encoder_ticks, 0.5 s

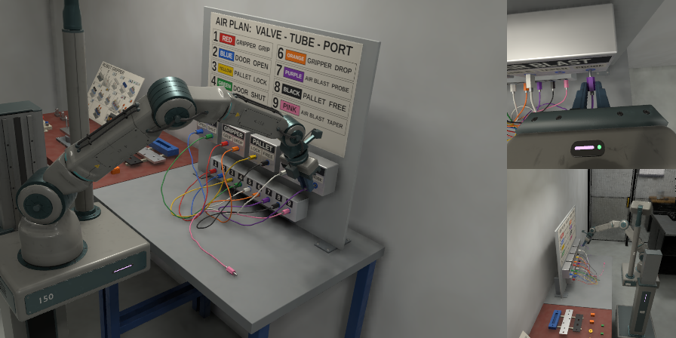R joints -47 45 31 74 -16 38 -15, 318 668 1073, 1 50 -87, 100 0 1, 15. Torso joints 573. Base. Camera 1134 -385 1686, -65 65 -40, 68 73 8
1510,2561,2405,2885,1866,2484,1880,15,573,0,0,2048

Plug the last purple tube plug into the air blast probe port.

1504,2569,2404,2871,1865,2490,1881,0,573,0,0,2048
